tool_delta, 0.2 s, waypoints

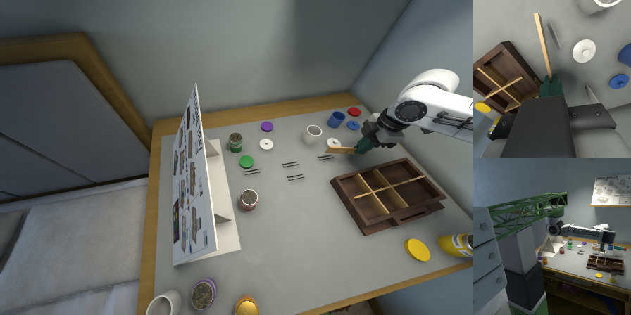R 422 443 310, 0 100 0, 7 0 100, 4. Base. Head -12 58. Camera 540, 0 85 53, 100 0 0

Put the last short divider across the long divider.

R477483493500500519496 B500500500 E497500
